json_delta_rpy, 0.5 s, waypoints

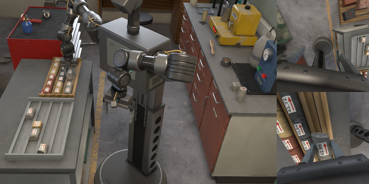R 74 -574 916, 0 0 -100, -71 70 0, 47. L 384 247 1242, 0 0 -100, 34 -94 0, 110. Base. Camera 1066 949 2128, -60 -52 -61, -69 72 5

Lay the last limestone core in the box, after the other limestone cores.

{"right": {"position": {"x": 1.3, "y": 1.5, "z": -42.5}, "rotation": {"roll": -0.3, "pitch": -0.2, "yaw": 0.0}, "grip": 0.27}, "left": {"position": {"x": 0.5, "y": 0.2, "z": -0.2}}}
